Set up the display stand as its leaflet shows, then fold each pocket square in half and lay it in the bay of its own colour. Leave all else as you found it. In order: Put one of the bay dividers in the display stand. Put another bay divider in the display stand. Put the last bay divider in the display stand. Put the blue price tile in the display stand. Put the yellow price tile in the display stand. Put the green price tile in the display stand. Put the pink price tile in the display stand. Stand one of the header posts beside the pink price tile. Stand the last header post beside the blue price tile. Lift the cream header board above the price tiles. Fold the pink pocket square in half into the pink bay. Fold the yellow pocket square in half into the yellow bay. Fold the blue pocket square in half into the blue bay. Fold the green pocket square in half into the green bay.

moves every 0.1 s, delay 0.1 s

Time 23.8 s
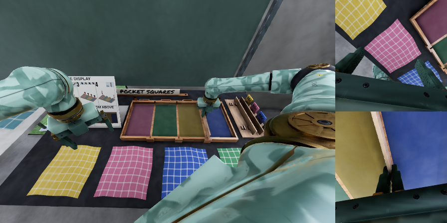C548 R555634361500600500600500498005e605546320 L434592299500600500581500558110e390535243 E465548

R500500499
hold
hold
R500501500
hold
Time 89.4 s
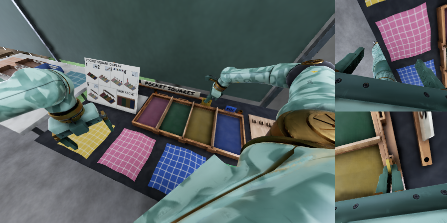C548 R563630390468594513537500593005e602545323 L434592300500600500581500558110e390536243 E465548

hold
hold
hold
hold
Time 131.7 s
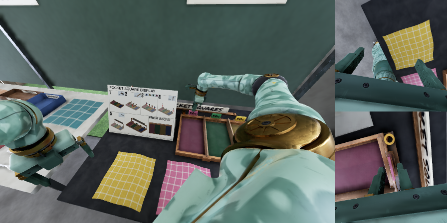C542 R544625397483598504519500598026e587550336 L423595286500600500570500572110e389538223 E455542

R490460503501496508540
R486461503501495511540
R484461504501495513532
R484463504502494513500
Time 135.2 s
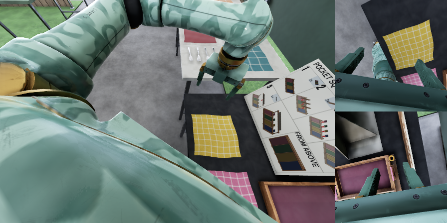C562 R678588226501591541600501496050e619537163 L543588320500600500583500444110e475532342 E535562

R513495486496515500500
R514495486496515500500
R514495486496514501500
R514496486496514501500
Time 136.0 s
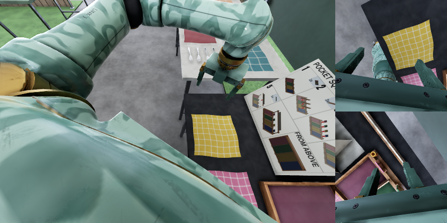C562 R690585215512595527590501456050e620537165 L543588320500600500583500444110e475532342 E535562

R508497491497509500500
R505498495499505500500
R502498497500503500500
hold
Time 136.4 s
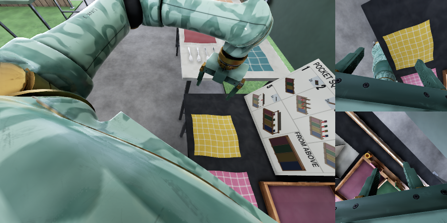C562 R694584211515597522582500443050e621538168 L543588320500600500583500444110e475532342 E535562

hold
hold
E494498
E476492
E448483
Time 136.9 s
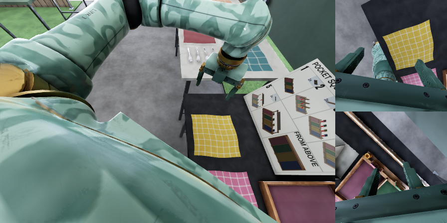C562 R694584212515597522582500443050e621538168 L542588320500600500583500444110e474532342 E535562

E416474
E387464
E364457
E349452
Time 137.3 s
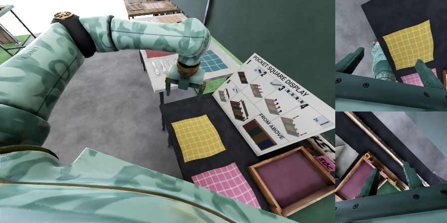C556 R692586270508597525596500470050e636540206 L514590327500600500596500472110e443533328 E517556

E343450
E346451
E358455
E379462
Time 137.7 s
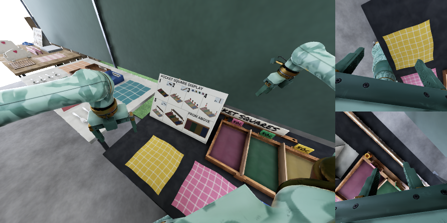C543 R615590387488597523590500544050e617544302 L446595309500600500589500545110e393538260 E474543

R500499500 E406470
E439481
hold
hold
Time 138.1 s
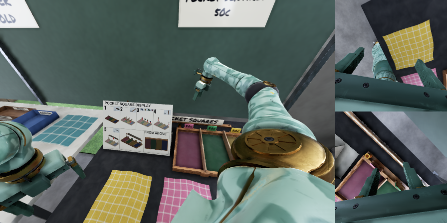C536 R548593417481597518568500574050e582547339 L420597282500600500567500575110e389540217 E453536

hold
hold
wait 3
B501501501
B505503505
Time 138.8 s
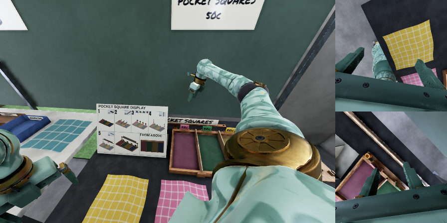C535 R540593419480597517564500577050e576547343 L418597278500600500563500577110e390541212 E450535

B511506511
B515510516
R498500500500500499500 B519512519
B522514522
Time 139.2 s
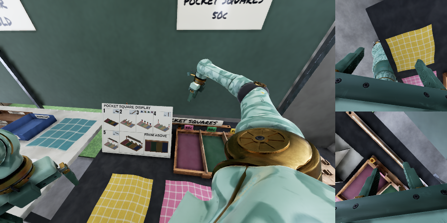C535 R540593419480596517564500577050e576547343 L418597278500600500563500577110e390541212 E450535

B524515525
B525516526
B525516525
B523515523
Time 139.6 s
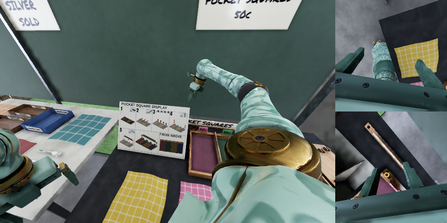C535 R540593419480597517564500577050e576547343 L418597278500600500563500577110e390541212 E450535

R501499499 B520513521
B517511518
B513508513
B508505508
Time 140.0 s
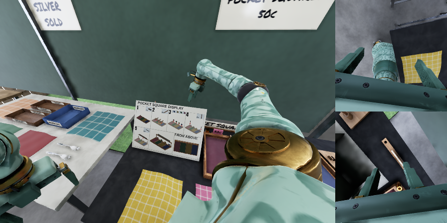C535 R540593419480597517564500577050e577547343 L418598278500600500563500577110e390541212 E450535

hold
B503501503
B507502506
B512504510
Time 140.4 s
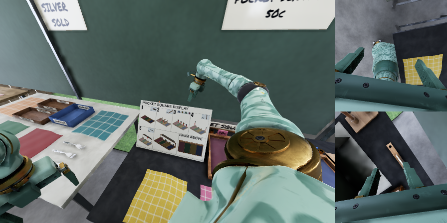C535 R540593419481597517564500577050e576547343 L418597278500600500563500577110e390541212 E450535

B516506514
B520507517
B523508519
B525509521
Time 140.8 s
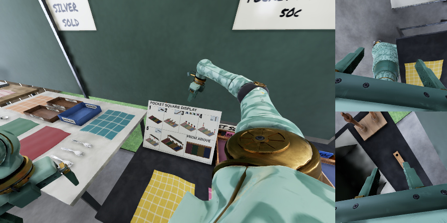C535 R540593419480597517564500577050e574547344 L418597278500600500563500577110e389541211 E450535

B525510522
B525509522
B524509520
B522508519
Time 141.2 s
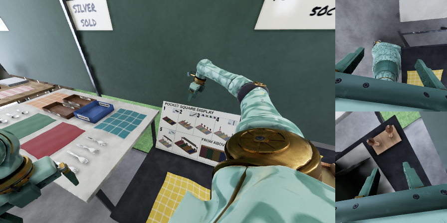C535 R540593419480597517564500577050e577547343 L418598278500600500563500577110e390541212 E450535

B519507516
B516505513
B511504509
B506502506
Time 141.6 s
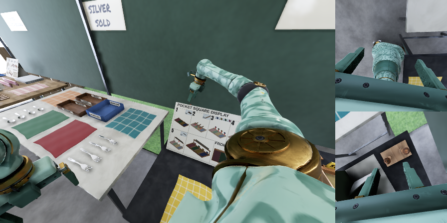C535 R540593419481597517564500577050e575547343 L418598278500600500563500577110e390541212 E450535

hold
hold
hold
hold
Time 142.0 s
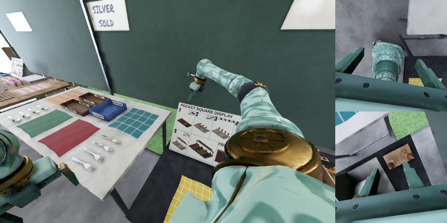C535 R540593419480597517564500577050e576547343 L418597278500600500563500577110e390541212 E450535

hold
R500505497500500500486
R500511495
R500516494500499500500
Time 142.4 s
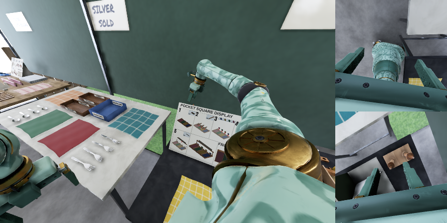C535 R540593419480597517564500577050e577547343 L418597278500600500563500577110e390541212 E450535

R499519494
R499522495
R500521497
R500518499500500501500
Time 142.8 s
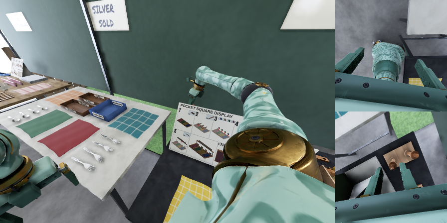C535 R539601417480597517564500577036e579547341 L418597278500600500563500577110e390541212 E450535

R500513500
R501507499
hold
hold
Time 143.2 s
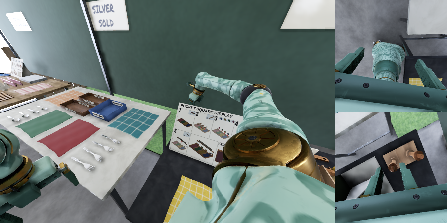C535 R539608416480597516564500577036e579548341 L418597278500600500563500577110e390541212 E450535

R500499500
R500500500
R500504500
R500509499
R500513499
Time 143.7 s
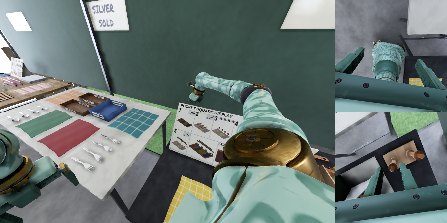C535 R539609416480597517564500577036e579549341 L418597278500600500563500577110e390541212 E450535

R501514499
R501513499
R500510499
R500506499
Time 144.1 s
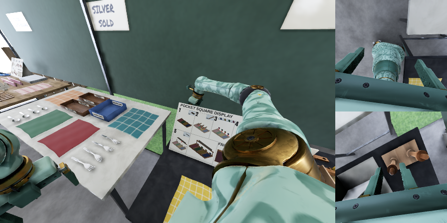C535 R540615416480597517564500577036e578550342 L418597278500600500563500577110e390541212 E450535

hold
hold
hold
R500499500500500500464
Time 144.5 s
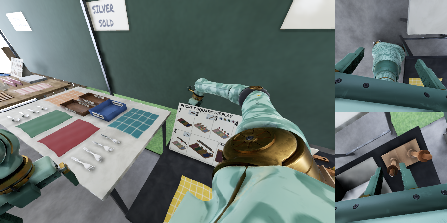C535 R540617416480597517564500577036e578551342 L418597278500600500563500577110e390541212 E450535

hold
hold
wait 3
R501499500500500500510
R501499500500500500508
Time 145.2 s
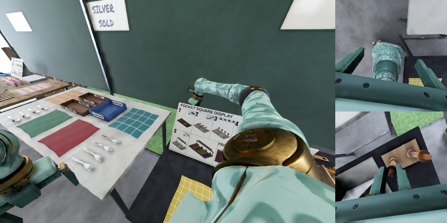C535 R540617416480597517564500577022e578551342 L418597278500600500563500577110e390541212 E450535

hold
hold
R500498499
R500497499
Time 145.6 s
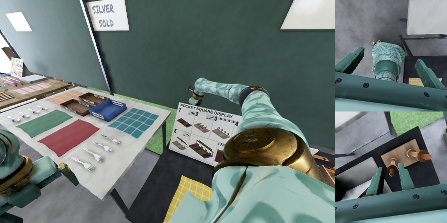C535 R540617416480597517564500577030e578551342 L418597278500600500563500577110e390541212 E450535

R500496499
hold
hold
hold
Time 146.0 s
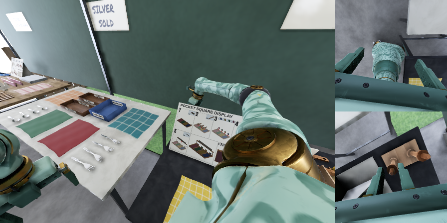C535 R540616416480597517564500577030e578550342 L418597278500600500563500577110e390541212 E450535

R500500499500500500470
hold
R501499500
hold
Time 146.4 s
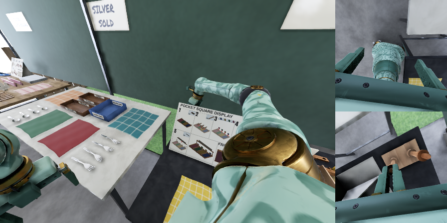C535 R540616416480597517564500577009e578550342 L418597278500600500563500577110e390541212 E450535

hold
hold
R500495499
R500490499
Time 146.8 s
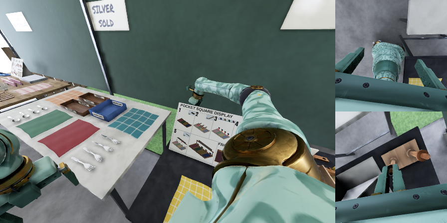C535 R540616416480597517564500577009e578550342 L418597278500600500563500577110e390541212 E450535

R500485500
R500483500
R501482499
R501482500
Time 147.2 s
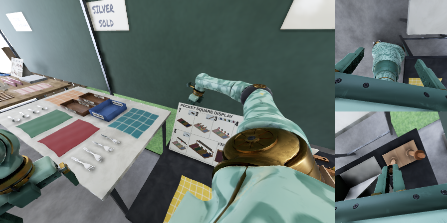C535 R540609416480597516563500577009e579549341 L418597278500600500563500577110e390541212 E450535

R501485500
R500489500
R500493500
hold
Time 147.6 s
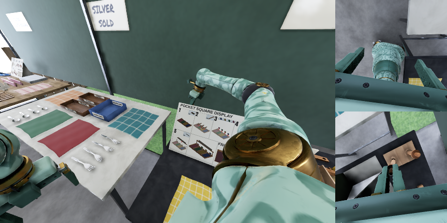C535 R540603416480597516564500577009e580547341 L418597278500600500563500577110e390541212 E450535

hold
hold
R500497499
R500492499
R500486499
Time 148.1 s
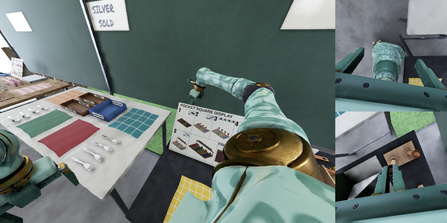C535 R540603416480597516564500577009e580547341 L418597278500600500563500577110e390541212 E450535

R502481499
R507479497500499500500
R514482493500498500500
R524487488500497500500
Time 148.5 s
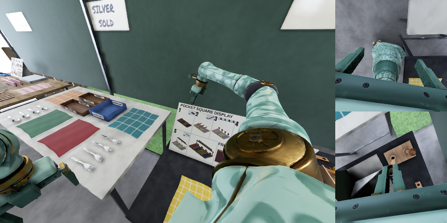C535 R541596416480597516563500578009e581545340 L418597278500600500563500577110e390541212 E450535

R533493484500495500500
R538497482499495500500
R539500481499495500500e521482480
R539500480499494500500e520485478
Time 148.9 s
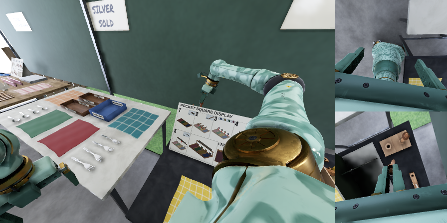C535 R554592410479597515558500581009e590537333 L418597278500600500563500577110e390541212 E450535

R539500480499494500500e518488479
R539500481500494500500
R539499481500494500500
R539499481499495500500
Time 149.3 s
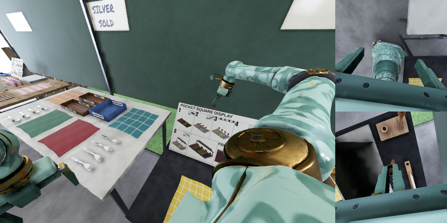C535 R571592401478597514551500586009e598531324 L418597278500600500563500577110e390541212 E450535

R539500481499495500500
R538500481500494500500
R538499481500494500500
R538499480499494500500
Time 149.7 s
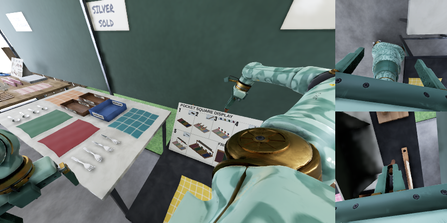C535 R590592392476597511542500591009e604529315 L418597278500600500563500577110e390541212 E450535

R538500479499494500500
R537501478500493500500
R537501477500493500500
R537501476500493500500
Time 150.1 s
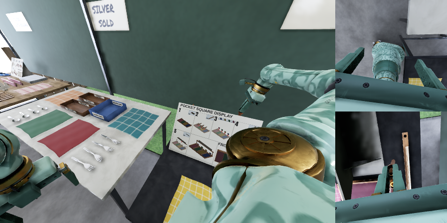C535 R607592383475596509533500594009e608529309 L418597278500600500563500577110e390541212 E450535

R535501476500492500500e508511487
R533501478499493500500e507516489
R530501480499494499500
R525501483500495499500
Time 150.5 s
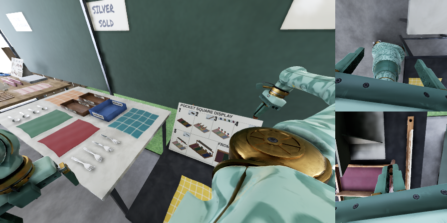C535 R622593373474596506523500597009e611534303 L418598278500600500563500577110e390541212 E450535

R519500487500496500500
R513499492500497500500
R508500495500498500500e501506500
hold
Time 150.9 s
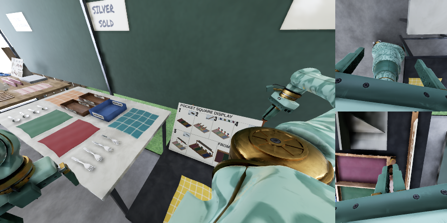C535 R630593368474596505517500599009e612536301 L418598278500600500563500577110e390541212 E450535

hold
hold
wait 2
R500506500
R500512499
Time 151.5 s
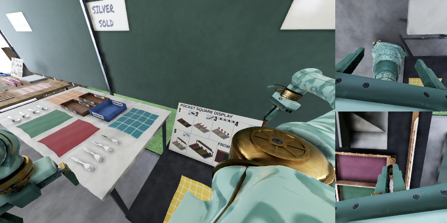C535 R630593368474596504517500599009e612537301 L418598278500600500563500577110e390541212 E450535

R500517499
R501519498
R500518498
R500514499
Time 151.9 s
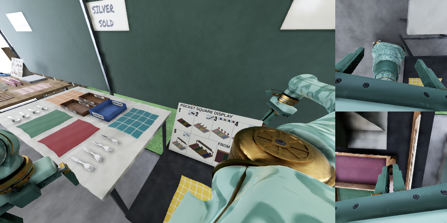C535 R630601367474596504517500599009e613540301 L418598278500600500563500577110e390541212 E450535

R500508499
hold
hold
hold
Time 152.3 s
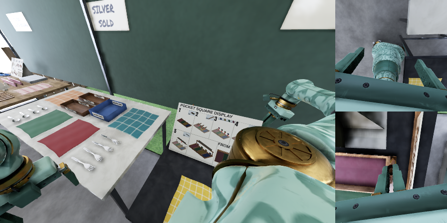C535 R630605367474596504517500599009e613542301 L418598278500600500563500577110e390541212 E450535

R500500499
R501502499
R501504499
R500504499
R500504499
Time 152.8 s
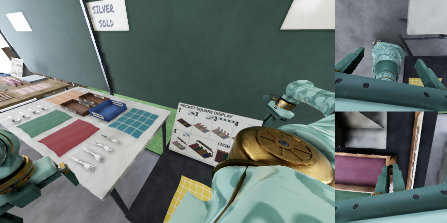C535 R631606367474596504517500599009e613543301 L418598278500600500563500577110e390541212 E450535

R500506500
R500500500
hold
hold
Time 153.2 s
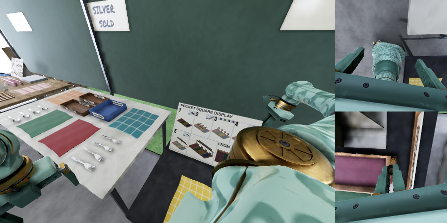C535 R631606367474597505517500599009e613543301 L418598278500600500563500577110e390541212 E450535

hold
hold
hold
hold
